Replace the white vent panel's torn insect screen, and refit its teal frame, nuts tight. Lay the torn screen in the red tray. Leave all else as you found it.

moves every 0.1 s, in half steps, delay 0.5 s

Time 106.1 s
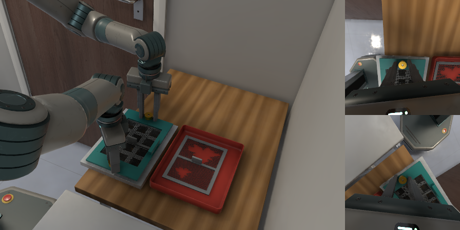C542 R468684399500600500446500584037e447578325 L490683450500600500600500496037e427628505

R498498499500554500500 L498498499500556500500
R498498499500582500500 L498498499500582500500
R498498499500608500500 L498498499500608498500
R498498499500626500500 L498498499500626500500
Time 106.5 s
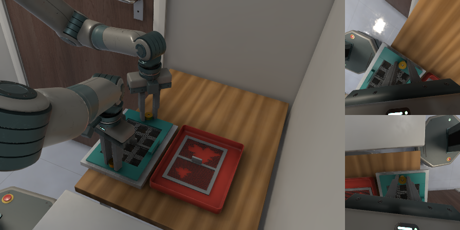C542 R468684399500600500417500556025e448576326 L490683450500600500593500536025e424632501

R498498499500636500500 L498498499500636500500
R498498499500640500500 L498498499500640500500
R498498499500642500500 L498498499500642500500
R498498499500642500500 L496498501500642500500
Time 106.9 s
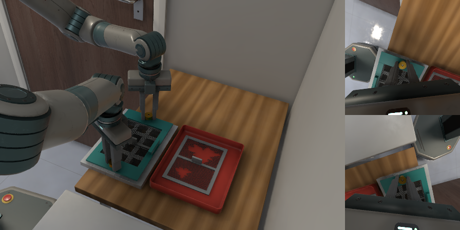C542 R468684399500600500449500586025e447579325 L490683450500600500600500493025e427627505

R498498499500642500500 L496498501500642500500
R498498499500642500500e482544492 L496498501500640500500
R498498499500642500500 L498498500500640500500
R498498499500642500500 L498498500500642500500
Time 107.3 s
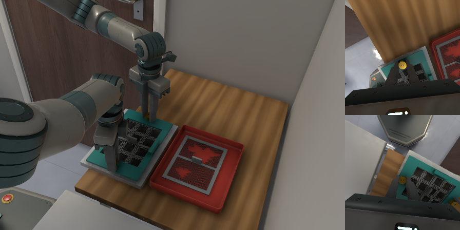C542 R468684399500600500530500595025e445584323 L491684450500600500561500421025e433618512

R498498499500642500500 L498498500500642500500
R498498499500642500500 L499498502500642500500
R498498499500640500500 L499498502500642500500
R498498499500640500500 L499498502500642500500
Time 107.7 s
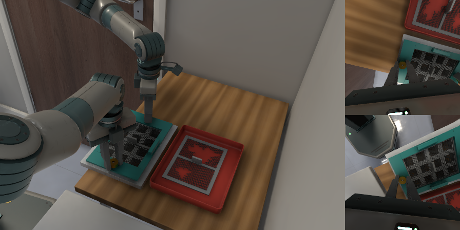C542 R468684399500600500592500538025e442591322 L490684450500600500479500402025e437611516

R498498499500642500500 L499498502500640500500
R498498499500642500500 L500498502500640500500
R496498499500642500500 L500498502500640500500
R496498499500642500500 L500498502500642500500
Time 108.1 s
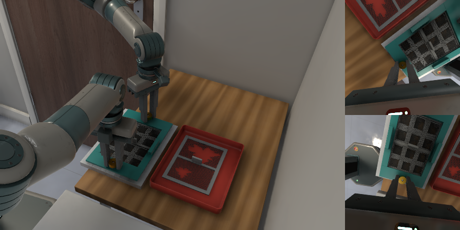C542 R468684399500600500589500455025e439598321 L490684450500600500412500453025e441605518

R498498499500642500500 L500498502500642500500
R498498499500642500500 L500498502502642500500
R498498499500642500500 L500498502502642500500
R498498499500640500500e459554525 L500498500500642500500
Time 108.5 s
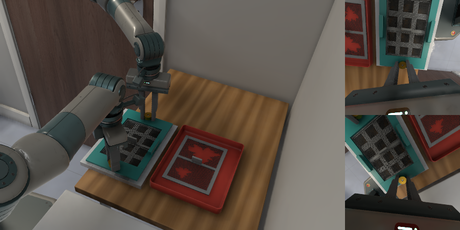C542 R468684399500600500523500403025e434606321 L490684450500600500407500537025e444599519

R498498499500640500500 L500498500500642500500
R498498499500634500500 L500498500500634500500
R498498499500594500500 L500498500500592500500
R498498499500548500500 L500498500500548500500
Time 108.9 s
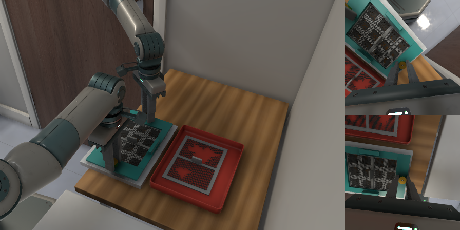C542 R468684399500600500441500420025e428614323 L490684450500600500468500595025e447595520

hold
hold
hold
R498498499500454500512 L500498498502452500512
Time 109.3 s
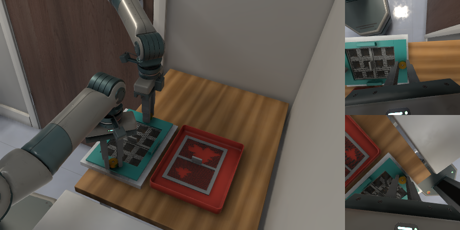C542 R468684399500600501401500485025e421623327 L490684450500600500544500590025e449591520

R498498499500408500500 L500498498502406500500e497510497
R498498499500374498500 L498498499500374500500
R498498499500366500500 L498496499500366500500
R498498499500364500500 L498496499500364500500
